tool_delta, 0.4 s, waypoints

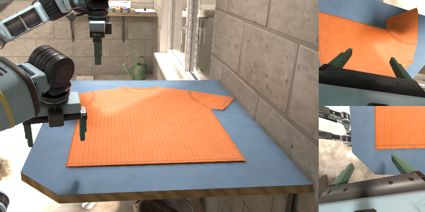R -236 390 804, -10 94 33, 95 -1 31, 110. L -195 282 1208, 0 100 0, -12 0 99, 110. Base. Camera 1302, 1 35 94, 100 -3 0

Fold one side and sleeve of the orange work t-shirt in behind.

R551545534498461521500 L503503504500500496500 B500500500
